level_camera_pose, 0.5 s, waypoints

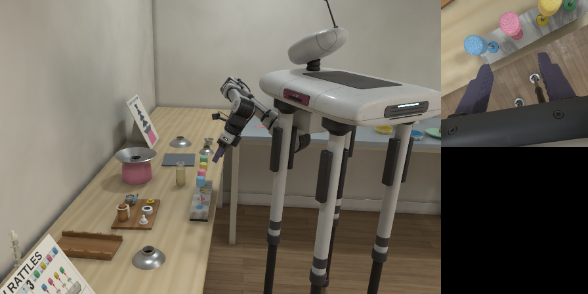R 5 553 1385, -40 91 13, 31 0 95, 54. Base. Camera 793, 1 35 94, 100 -2 0
R501638596460591513531500595054 B500500500

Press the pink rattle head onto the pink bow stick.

done
